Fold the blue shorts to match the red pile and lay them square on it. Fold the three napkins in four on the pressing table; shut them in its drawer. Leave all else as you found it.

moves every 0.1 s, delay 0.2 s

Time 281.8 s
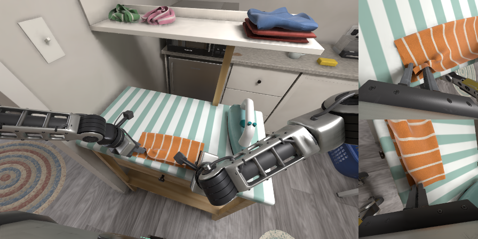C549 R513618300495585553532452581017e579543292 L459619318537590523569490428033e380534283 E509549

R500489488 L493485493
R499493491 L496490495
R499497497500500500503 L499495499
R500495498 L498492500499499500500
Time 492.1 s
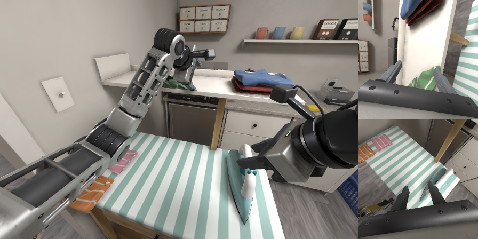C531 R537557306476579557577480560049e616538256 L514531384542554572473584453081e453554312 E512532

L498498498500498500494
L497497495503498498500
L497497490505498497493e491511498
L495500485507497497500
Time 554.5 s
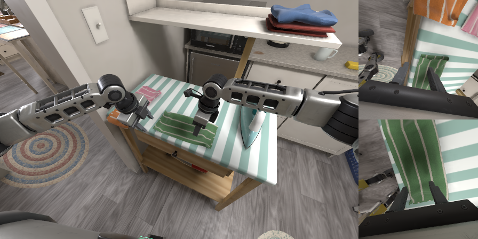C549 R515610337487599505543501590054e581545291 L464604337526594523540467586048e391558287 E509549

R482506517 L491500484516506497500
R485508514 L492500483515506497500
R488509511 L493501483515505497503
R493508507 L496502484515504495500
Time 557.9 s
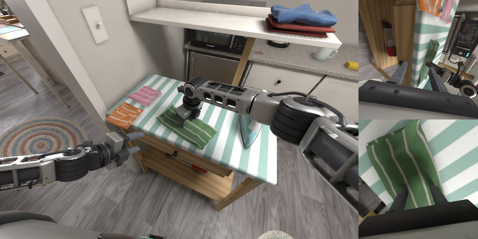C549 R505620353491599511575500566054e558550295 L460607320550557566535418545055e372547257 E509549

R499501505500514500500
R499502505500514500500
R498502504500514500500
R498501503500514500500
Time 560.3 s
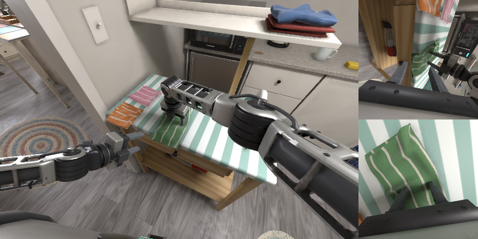C549 R494620355507599513587500450054e534550294 L460607320550557566535418545055e372547257 E509549

R499503499
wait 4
L502503501502499499500
L505507500503499497500
L509511500505498496500
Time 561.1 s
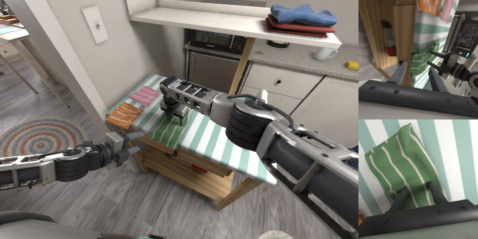C549 R493620355507599512586500449054e533550293 L460607320550557566535418545055e372547257 E509549

L512513501507498495500e509527492
L513514501508497494500
L514514501508497494500
L514513501509497494500
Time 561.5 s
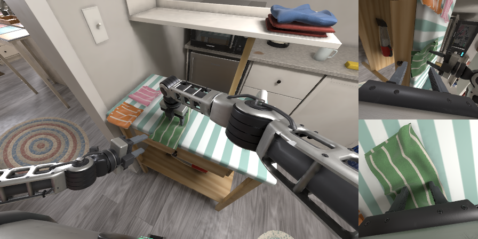C549 R493620355507599512586500449054e533550293 L463612320551549571529413539055e375556255 E509549

L513513502509497494503
L513512503509497494500
L513511504509496494500
L514512506509496494500
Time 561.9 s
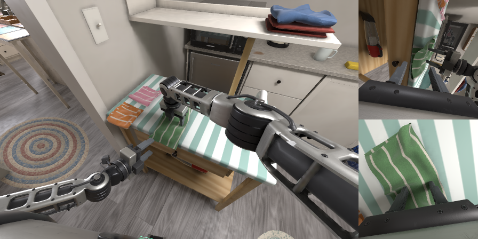C549 R493621355507599512586500449054e533550293 L470618320551534579519406528058e382571247 E509549

L514511509510496494500
L513506513508496496500
L513502515505497497500
L511501516
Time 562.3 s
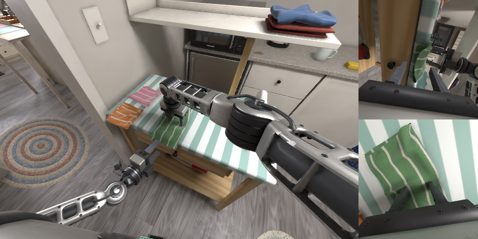C549 R493621355507599512586500449054e533550293 L476623323549517586508401515058e394584240 E509549

L509500516501500500500
L506500513
L504501510
L501500506
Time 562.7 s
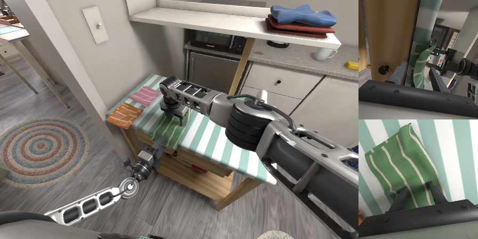C549 R493621355507599512586500449054e533550293 L481624330547511588505401510058e401589243 E509549

hold
hold
hold
L501499501500500500497
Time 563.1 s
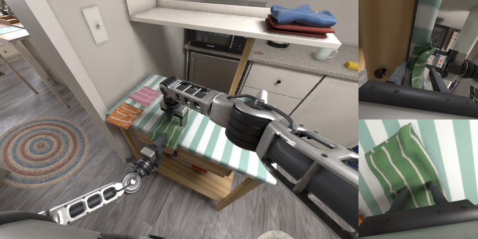C549 R493621355507599512586500449054e533550293 L482623333547512588505401510058e402590245 E509549

L501498501499500500491
L501495501
L501492501500500500489
L499492499
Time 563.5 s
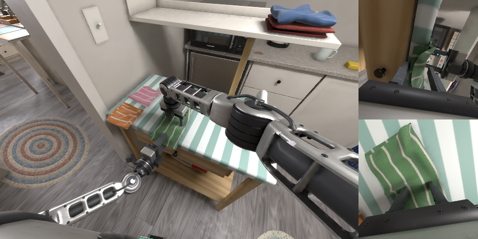C549 R493621355507599512586500449054e533550293 L482623333547513587505401511050e402590244 E509549

L498492497501500500489
L497495495
L497495495500500500494
L498497496
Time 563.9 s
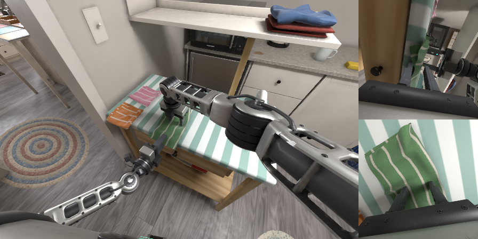C549 R493621355507599512586500449054e533550293 L481620331547512588506401511028e401589243 E509549

L499498497
L499499499
hold
hold
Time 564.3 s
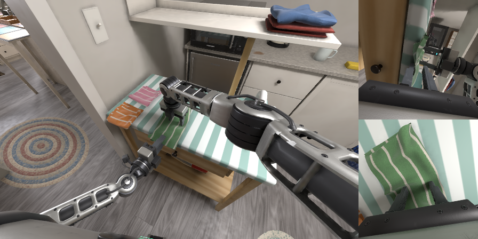C549 R493621355507599512586500449054e533550293 L481618330547512588506401511022e399588242 E509549

hold
L501500502500500500495
L502500504501500500487
L501501504
L500503501500499500478
L500505500
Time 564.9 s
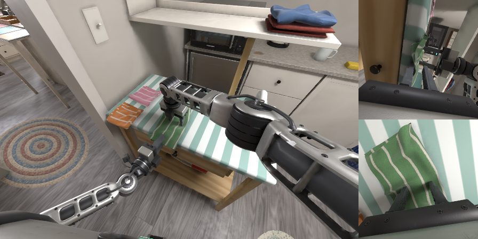C549 R493621355507599512586500449054e533550293 L481618331547512588506401510022e400589242 E509549

L500506499
hold
L500502500
hold
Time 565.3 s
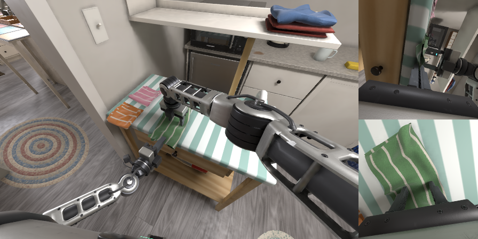C549 R493621355507599512586500449054e533550293 L481620331546512588506401510002e401589242 E509549

hold
hold
R500496498 L500499501500501500500
R501489497
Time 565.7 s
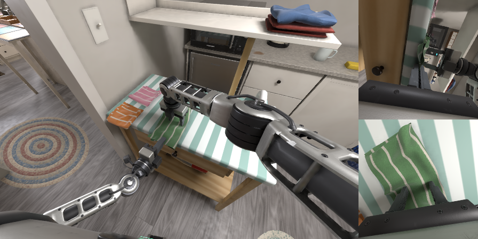C549 R493621355507599512586500449054e533550293 L481620331546512588506401510002e401589242 E509549

R505481497501498500500 L500498500
R509476494501494501500 L500497500499500500500
R518475491502490501500 L500497501498500501500
R524478488502488501500 L500496501497500502500
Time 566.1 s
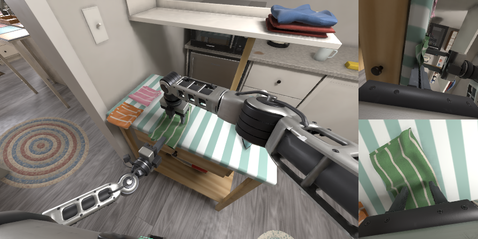C549 R495615353507599513587500451054e539549295 L481619331547512588506401510002e400589243 E509549

R529480486502487501500e552492500 L500495501497500502500
R531481483503486501500 L500495502497500501500
R530482481503488500500 L500493503496500502500
R528482481502490499500 L501491503493500504500
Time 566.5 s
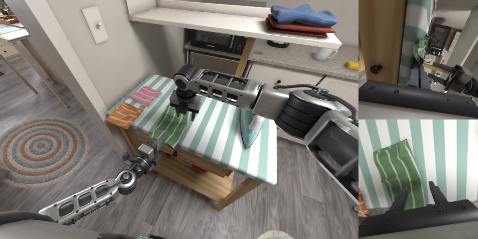C549 R506605348502598518595504468054e560546296 L481617331547517587508401515002e399588243 E509549

R528482480502492498500 L502489503491499504500
R528483479503493498500 L502488504491499505500
R526485478503493498500 L502487506491500505500
R523487479502493497500 L503486507490500505500
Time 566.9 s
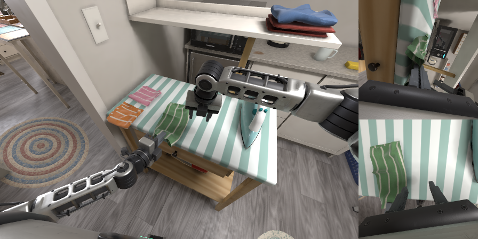C549 R518596339501597523598503482054e579543292 L482613333545528585513404525002e396585249 E509549

R520488480502494497500e524490488 L503485509488499506500
R518489481502495497500e520490489 L504485511486499507500
R516491482502496497500e516492490 L505485513485499507500
R514493484501496497500 L507485515485499507500
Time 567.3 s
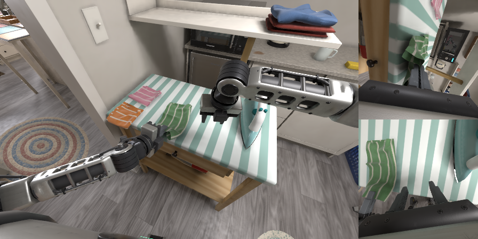C549 R528590329502596528600500492054e592539286 L483606336540545579521411540002e394580262 E509549

R511493487501496498500 L507487517485499507500
R508494489501496498500 L507489517485499506500
R506495491500497499500 L507490518485499506500
R505495492499497499500 L508491519485499507500
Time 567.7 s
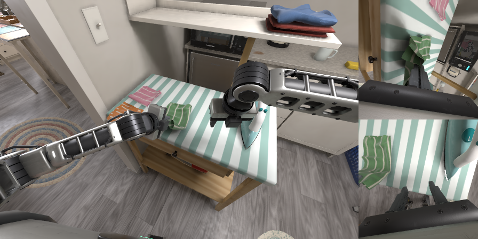C549 R533587323504595530600497498054e599537282 L486600343533566567529425559002e400576279 E509549

R504496494 L508493520486499506500
R503497495500498499500 L508495519488499505500
R501498497 L506496515491499504500
R501499499 L504497510494499503500
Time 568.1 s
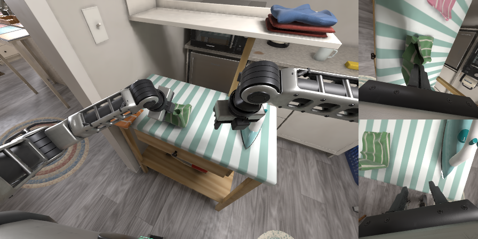C549 R535585320504595530600495502054e601535280 L489597352525582552535443574002e410571293 E509549

L502499505497499502500
hold
hold
L500500501498500500500
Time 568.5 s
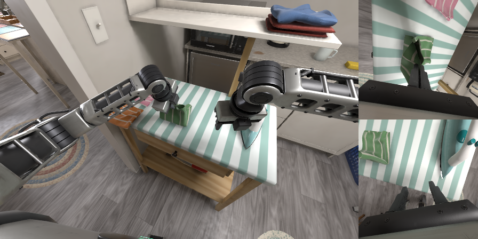C549 R536585319504595530600495503054e602535279 L491596356521587545536450579002e417569299 E509549

L501501503497499501500
L502501506496498502500
L502501507494498502500
L502502508493497503500
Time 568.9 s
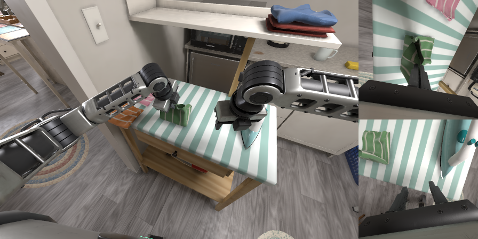C549 R536585319504595530600495503054e602535279 L491596356520588543536453581002e419568299 E509549

L502502509493497503500
L502503509493497503500
L502503510493497503500
L503503509493498503500
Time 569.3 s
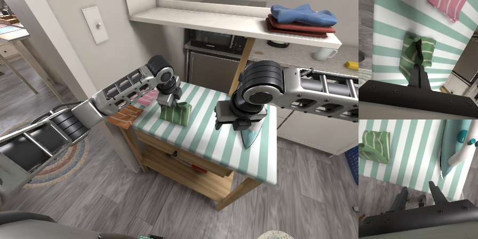C549 R536585319504595530600495503054e602535279 L492597360514593534534463587002e425566303 E509549

L503503510493497503500
L503504510494497502500
L503505511495498502500
L503506512496498502500
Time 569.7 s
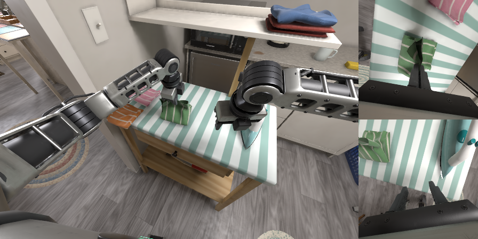C549 R536585319504595530600495503054e602535279 L493598365509597524532475591002e432562307 E509549

L503508512497497501500
L503510512497497501500
L503512512497498501500
L503512512497498501500
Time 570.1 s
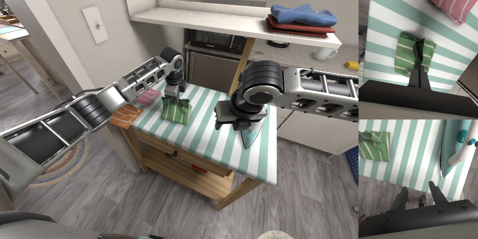C549 R536585319504595530600495503054e602535279 L494602370506598518528481594002e440559309 E509549

L502512510498498501500
L502513509
L502513508
L502513507500499500500
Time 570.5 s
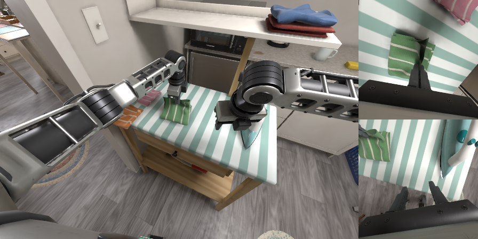C549 R536585319504595530600495503054e602535279 L495607375504599514526485595002e448556310 E509549

L502513506
L501510504
L500507503
L500504501
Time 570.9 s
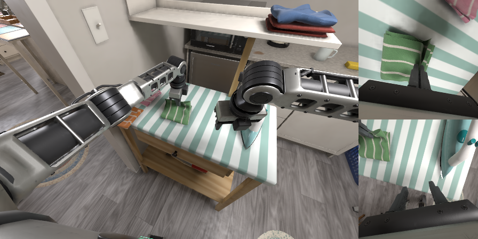C549 R536585319504595530600495503054e602535279 L496613378504599514525486596002e454555310 E509549

hold
hold
hold
L501502503502500499510
L502504506504500499526
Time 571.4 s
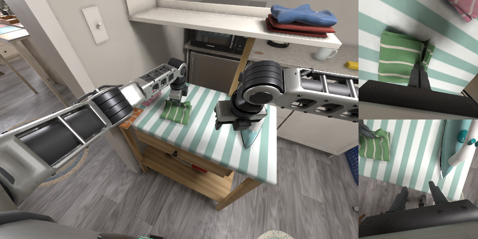C549 R536585319504595530600495503054e602535279 L496614378504599514525485596002e455555310 E509549

L502503509505500499500
L503501510505500498518
L503499511505500498500
L503498511505500499500
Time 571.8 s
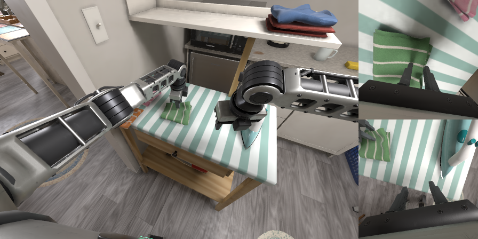C549 R536585319504595530600495503054e602535279 L497615380505598519525480595028e455555310 E509549

L502498507
hold
L501500500501500499500
hold
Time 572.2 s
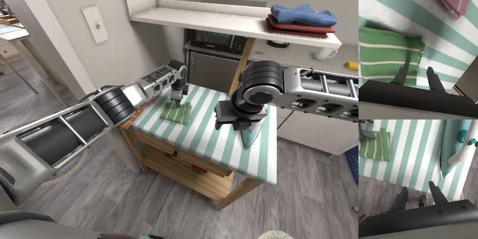C549 R536585319504595530600495503054e602535279 L498615384507597525525474593046e456554310 E509549

hold
L500500503501500500500
L501501505502500500503
L502501508504500499500
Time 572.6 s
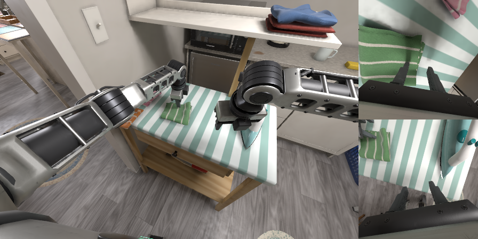C549 R536585319504595530600495503054e602535279 L498615384508596526525473593046e456555310 E509549

L503500511506500499500
L503500513507499499500
L504498514507500499500
L503497512505500499500
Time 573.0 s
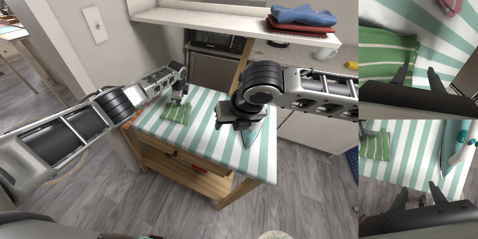C549 R536585319504595530600495503054e602535279 L499615388508595531524467591049e457555309 E509549

L503495508503500499500
L502491505502500499500
L500487503
L499486502
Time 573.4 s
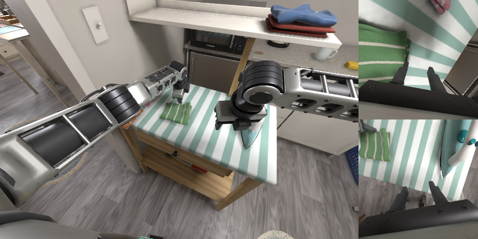C549 R536585319504595530600495503054e602535279 L500614393510592539523460589049e460553309 E509549

L500486501
L500487499
L500488498
L499489497
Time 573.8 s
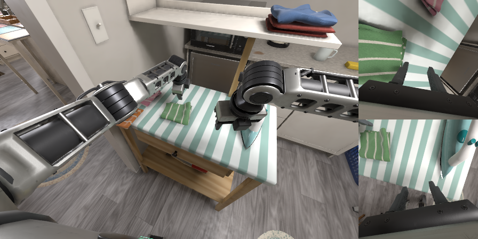C549 R536585319504595530600495503054e602535279 L501608394510591539523459588049e458552310 E509549

L499488497
L499489497
L499490496
L499492496
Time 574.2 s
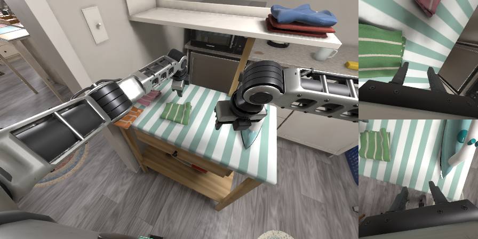C549 R536585319504595530600495503054e602535279 L500603393510591540523459588049e454552311 E509549

L499495497
L500497498
hold
hold
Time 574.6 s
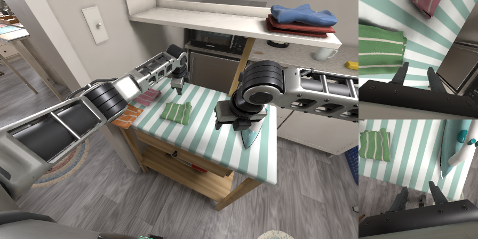C549 R536585319504595530600495503054e602535279 L500599391510591540523459588049e451552311 E509549

hold
L502501497499500500493
L504501493497500501478
L506501489496500501500
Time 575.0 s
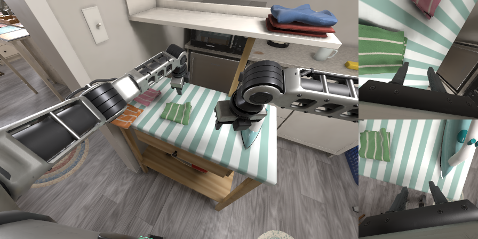C549 R536585319504595530600495503054e602535279 L500599391510591539523459588048e451552311 E509549

L508502486495500501482
L509504485494499502500
L510505484493499502492
L510506485493500502500
